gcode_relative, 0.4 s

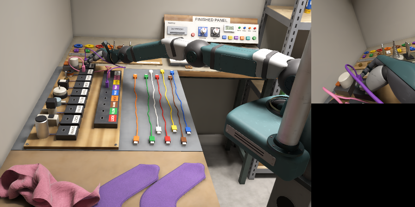R 894 342 59, 44 76 -48, 88 -48 3, 5, tips 17 33 124, 17 60 125, 6 45 63. Base. Camera -401 803 608, 72 -48 -49, -52 -85 6

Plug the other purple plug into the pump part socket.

G91 G1 X-0.7 Y0.9 Z-1.9 A0.0 B0.0 C0.0 S0.0
M100 (thumb) -1.5 0.6 0.2
